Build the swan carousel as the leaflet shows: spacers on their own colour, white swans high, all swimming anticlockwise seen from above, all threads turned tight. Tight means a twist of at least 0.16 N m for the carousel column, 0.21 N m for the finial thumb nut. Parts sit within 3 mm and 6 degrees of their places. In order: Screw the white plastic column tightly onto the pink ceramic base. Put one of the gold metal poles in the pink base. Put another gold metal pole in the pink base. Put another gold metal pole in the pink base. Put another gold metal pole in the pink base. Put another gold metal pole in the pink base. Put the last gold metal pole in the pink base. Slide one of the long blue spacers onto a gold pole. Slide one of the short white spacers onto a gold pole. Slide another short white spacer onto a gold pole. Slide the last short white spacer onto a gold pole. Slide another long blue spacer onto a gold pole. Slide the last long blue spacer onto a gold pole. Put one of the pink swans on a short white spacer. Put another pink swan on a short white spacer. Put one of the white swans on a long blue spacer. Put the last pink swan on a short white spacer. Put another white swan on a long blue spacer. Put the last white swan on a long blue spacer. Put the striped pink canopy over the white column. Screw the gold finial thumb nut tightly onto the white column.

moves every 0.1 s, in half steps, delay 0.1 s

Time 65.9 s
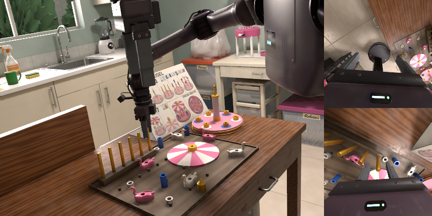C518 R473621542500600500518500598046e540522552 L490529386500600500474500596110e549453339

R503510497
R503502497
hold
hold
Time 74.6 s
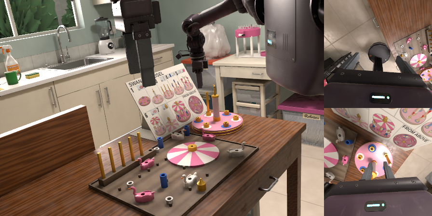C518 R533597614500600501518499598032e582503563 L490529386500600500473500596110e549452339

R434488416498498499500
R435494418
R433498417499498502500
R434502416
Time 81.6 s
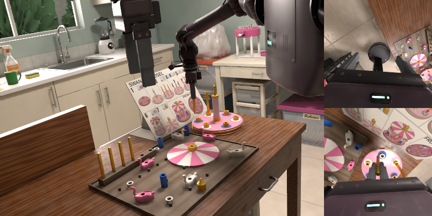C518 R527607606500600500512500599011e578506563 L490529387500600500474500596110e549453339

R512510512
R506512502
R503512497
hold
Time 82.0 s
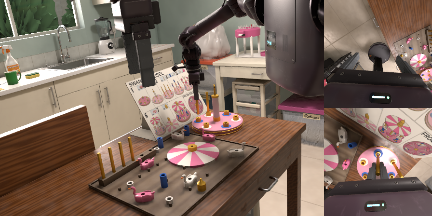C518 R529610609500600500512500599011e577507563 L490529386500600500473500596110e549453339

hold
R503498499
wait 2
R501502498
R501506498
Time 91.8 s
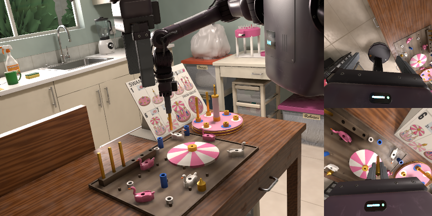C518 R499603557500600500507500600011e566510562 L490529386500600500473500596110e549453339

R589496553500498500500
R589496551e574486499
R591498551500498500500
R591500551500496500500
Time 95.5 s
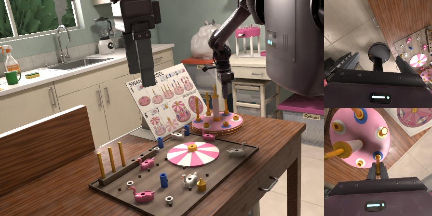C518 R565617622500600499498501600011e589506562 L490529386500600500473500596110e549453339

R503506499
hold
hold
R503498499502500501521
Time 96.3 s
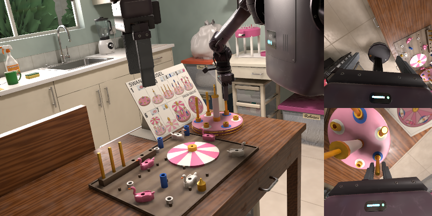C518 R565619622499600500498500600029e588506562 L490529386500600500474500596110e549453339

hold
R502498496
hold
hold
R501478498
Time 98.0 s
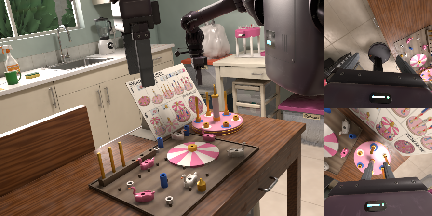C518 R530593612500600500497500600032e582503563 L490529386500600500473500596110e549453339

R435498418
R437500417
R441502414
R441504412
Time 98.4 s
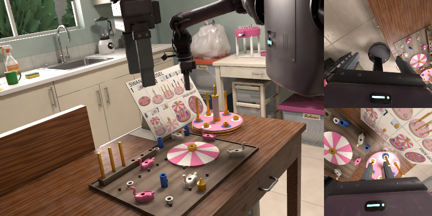C518 R518593596500600500498500600032e581504563 L490529386500600500474500596110e549453339

R442504415
R441506414
R441508414
R441510414
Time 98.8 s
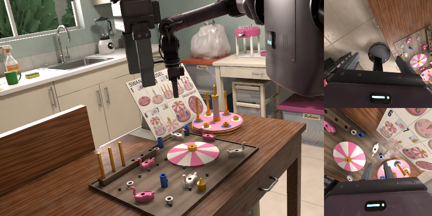C518 R504595577500600500497500600032e574507563 L490529386500600500473500596110e549453339

R440510416
R439510418
R439510418
R437510417
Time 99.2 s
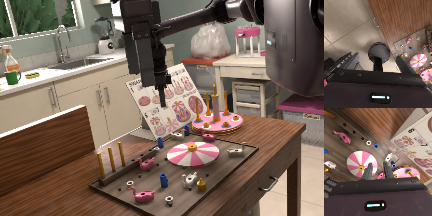C518 R489598559500600500498500600032e562511561 L490529386500600500474500596110e549453339

R435510418e425520473
R434512420e419516466
R433512422e419510460
R433512422e418500452
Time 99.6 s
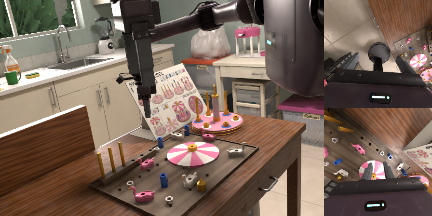C518 R474601541500600500497500600032e546516556 L490529386500600500473500596110e549453339

R432512424e417488445
R432512424e412482437
R433510428e419480429
R441510440
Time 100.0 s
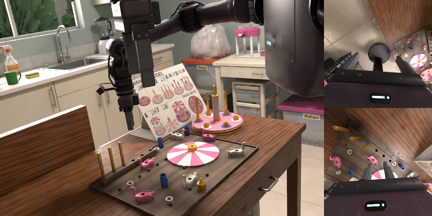C518 R458605524500600500497500600032e528514544 L490529386500600500473500596110e549453339

R455512453
R477516473
R488512486
R498514495
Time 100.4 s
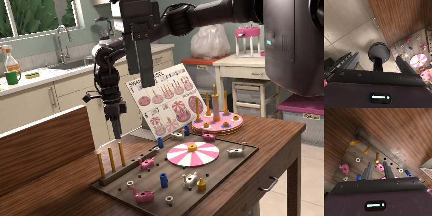C518 R449608516500600500498500600032e517514532 L489529386500600500473500596110e549452339

R503512497
R504506500
hold
R503498499
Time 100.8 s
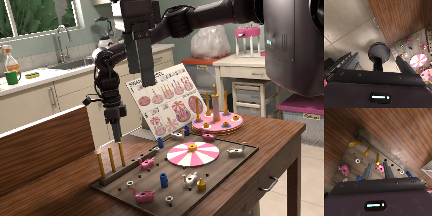C518 R449610516500600500497500600032e516515531 L490529386500600500474500596110e549452339

hold
hold
R503506499
R503516497
R505532498
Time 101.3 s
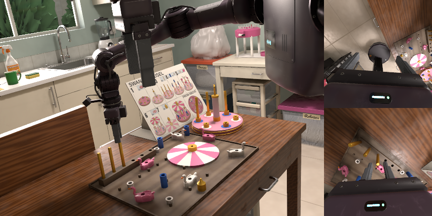C518 R448611516500600500497500600032e516516531 L490529386500600500473500596110e549452339

R504544500
R503546499
R503540497
R503526497
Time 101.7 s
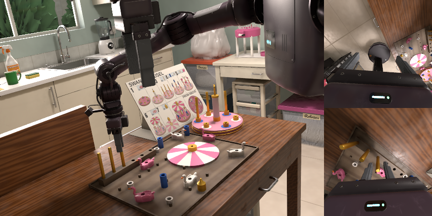C518 R449621516500600500497500600032e515520528 L490529386500600500473500596110e549452339

R503512499
hold
hold
hold
hold
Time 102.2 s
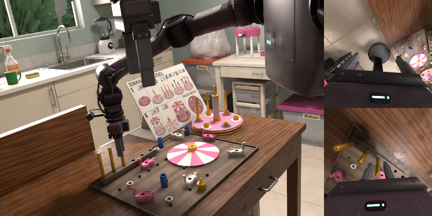C518 R449624516500600500497500600032e515523527 L490529386500600500473500596110e549452339

R503498497500500500468
hold
hold
hold
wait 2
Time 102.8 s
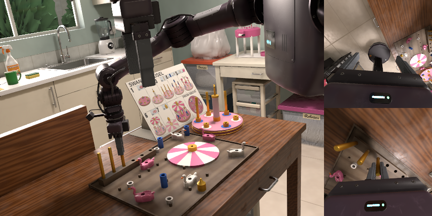C518 R449624515500600500497500600011e515523527 L490529386500600500473500596110e549452339

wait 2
R503484499
R503468499
R504456500
R508450501e498472510
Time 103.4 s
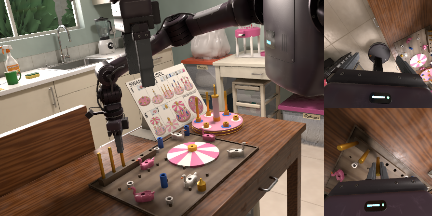C518 R449621515500600500497500600011e515521528 L489529386500600500473500596110e549452339

R521452513
R535458526
R554466542
R569472557
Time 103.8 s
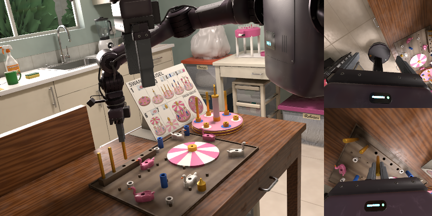C518 R453611518500600500497500600011e520515536 L490529386500600500474500596110e549453339

R576478562
R578480561
R578484561
R578488561
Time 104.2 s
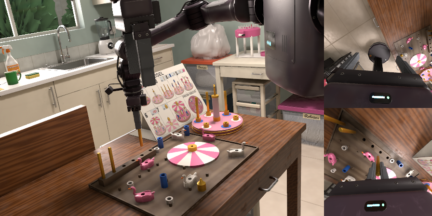C518 R469606532500600500497500600011e536512550 L490529387500600500474500596110e549453339

R577490560
R578492563
R578496563
R578498561
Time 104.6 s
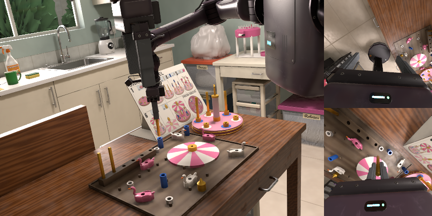C518 R486604546500600500497500600011e554511559 L490529386500600500473500596110e549453339

R578498561
R578498563
R578500563
R578502561503502499500
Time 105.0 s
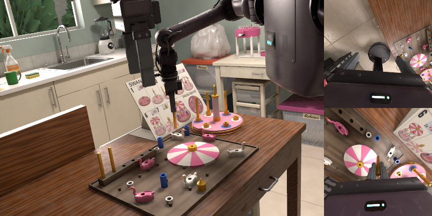C518 R503604560500600499497501600011e572509563 L490529386500600500474500596110e549453339

R578504561e562498498 Le496498505
R578504561e559500494
R577504560e554498495
R575506560
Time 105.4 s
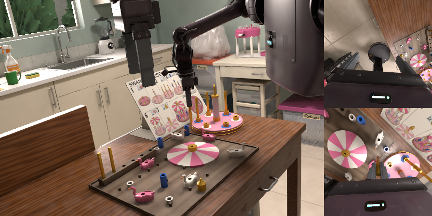C518 R520605575500600500498500600011e587509562 L490529386500600500474500596110e549452339

R563508551
R549508538
R533510525
R515510511
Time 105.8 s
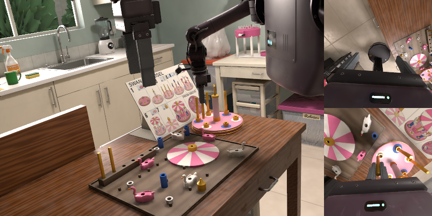C518 R534608586500600500498500600011e596507561 L490529386500600500473500596110e549452339

R506510500
R503512499
hold
R503500497
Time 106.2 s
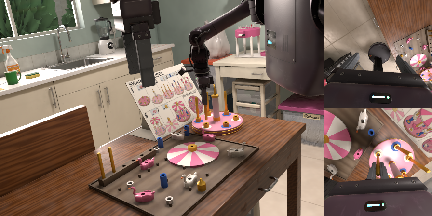C518 R536611588500600500498500600011e596507561 L490529386500600500473500596110e549452339

hold
hold
hold
R501502498
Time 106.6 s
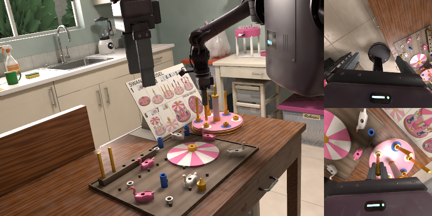C518 R536611588500600500498500600011e596507561 L490529386500600500474500596110e549452339

R500508500
R502510501
R502508501
R503508499
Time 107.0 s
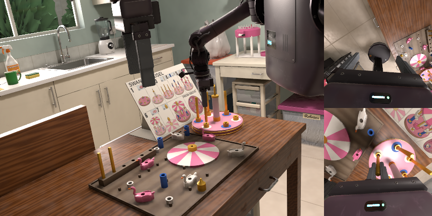C518 R536613588500600500498500600011e595507561 L490529386500600500473500596110e549452339

R501508498
R501508498
R502508496
R503508497
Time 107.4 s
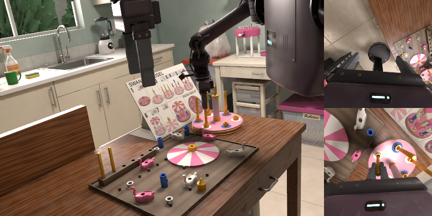C518 R536615588500600501498499600011e593507561 L490529386500600500474500596110e549452339

R505510498
R505510498498498499500
R503510497
R503508497
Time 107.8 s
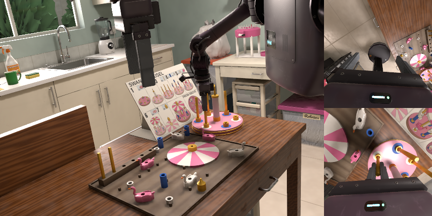C518 R536618588499600501497499600011e592508561 L490529386500600500473500596110e549452339

hold
hold
R503498497498500499521
hold
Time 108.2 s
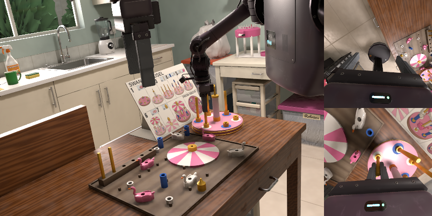C518 R536619588500600501497499600011e592508561 L490529386500600500473500596110e549452339

hold
hold
hold
hold
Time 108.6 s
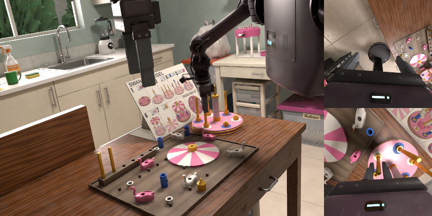C518 R536619588500600500497500600031e592508561 L490529386500600500474500596110e549452339

hold
hold
hold
R503486497
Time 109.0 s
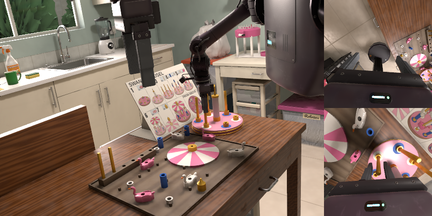C518 R536619588500600500497500600032e592508562 L490529386500600500474500596110e549452339

R502476496
R494470498e504506500
R484470497
R456472490
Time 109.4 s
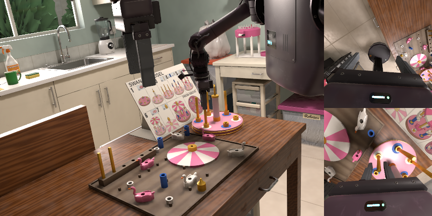C518 R534614588500600500497500600032e593508561 L490529386500600500474500596110e549452339

R431476479
R416480462
R414482446
R419482435
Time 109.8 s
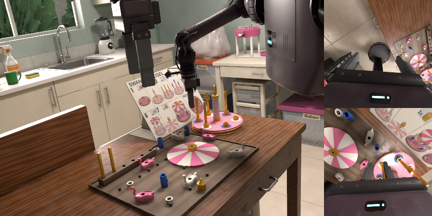C518 R519609582500600500497500600032e584509563 L489529386500600500473500596110e549452339

R423484426
R429488422
R429490422
R429492420
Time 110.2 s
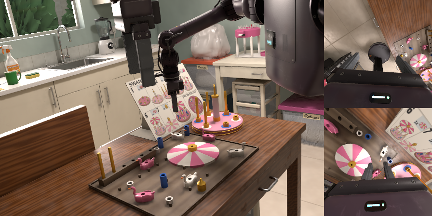C518 R501607566500600500497500600032e571510563 L490529386500600500473500596110e549452339

R430492418
R432494419
R431494421e418498474
R431494421
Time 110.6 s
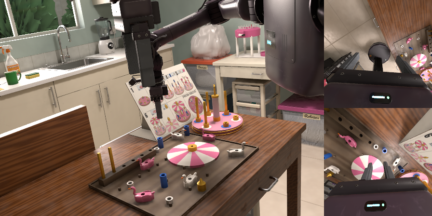C518 R483606546500600500497500600032e550510558 L490529386500600500473500596110e549452339

R429494422
R429500420
R429500422
R428498424
